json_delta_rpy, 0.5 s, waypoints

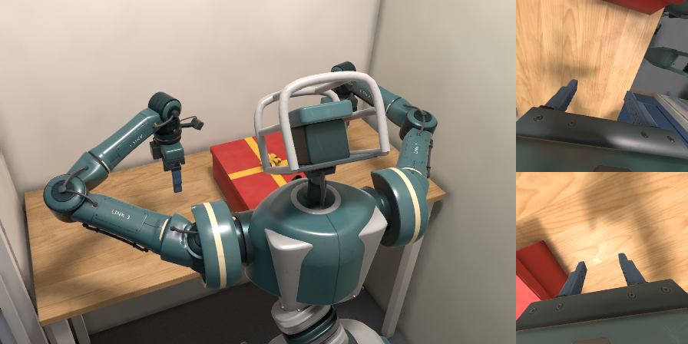R 579 -319 127, 1 1 -100, 0 -100 -1, 59. L 366 250 216, 0 0 -100, -99 -11 0, 85. Base. Camera -678 357 1033, 75 -25 -61, -30 -95 2

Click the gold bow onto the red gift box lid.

{"right": {"position": {"x": 0.1, "y": 0.0, "z": -0.1}}, "left": {"position": {"x": 0.0, "y": 1.9, "z": -0.1}, "rotation": {"roll": -0.2, "pitch": 0.0, "yaw": 0.8}}}
